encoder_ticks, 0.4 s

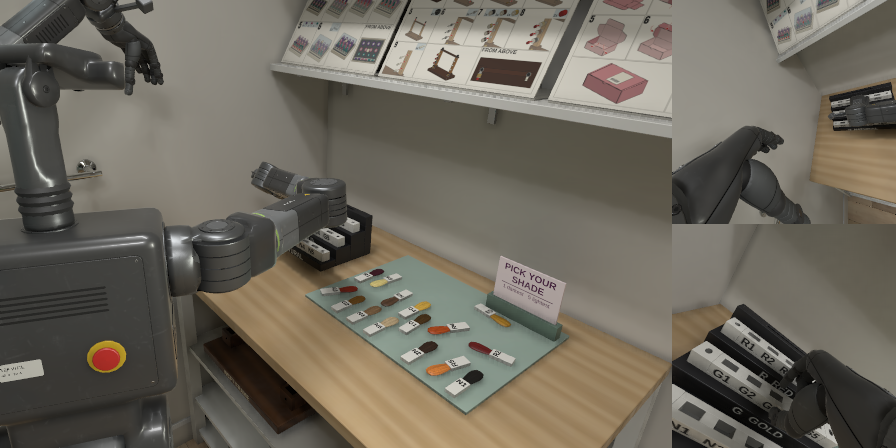R joints 94 52 -94 69 37 -83 92, 624 -539 98, 10 -26 -96, 35 -90 28, 18, tips 16 23 124, 16 69 126, 6 45 63, -10 43 56, -22 42 51. L joints 136 -9 -69 39 88 -90 25, 512 -123 508, 7 -4 -100, -86 50 -8, 96, tips 15 12 123, 21 -106 124, 4 -106 125, -13 -107 122, -28 -104 102. Torso joints 224. Base. Camera -660 -179 650, 87 -30 -39, -31 -95 3
3117,2635,978,2830,2472,1099,3098,18,16,23,124,16,69,126,6,45,63,-10,43,56,-22,42,51,3592,1947,1258,2495,3054,1025,2331,96,15,12,123,21,-106,124,4,-106,125,-13,-107,122,-28,-104,102,224,0,0,2048

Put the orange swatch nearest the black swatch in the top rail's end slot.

3175,2642,964,2857,2495,1061,3076,19,15,23,124,15,70,126,6,44,74,-10,41,61,-21,40,58,3598,1943,1259,2486,3055,1023,2327,96,15,12,123,21,-106,124,4,-106,125,-13,-107,122,-28,-104,102,222,0,0,2048
